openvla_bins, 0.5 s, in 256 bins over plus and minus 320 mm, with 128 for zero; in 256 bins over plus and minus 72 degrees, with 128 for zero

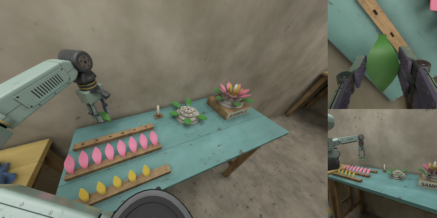R -297 25 526, -2 76 65, -31 61 -73, 44. Base. Camera 1349, 0 -76 -65

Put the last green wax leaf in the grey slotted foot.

178 117 141 128 60 70 90 128 128 128
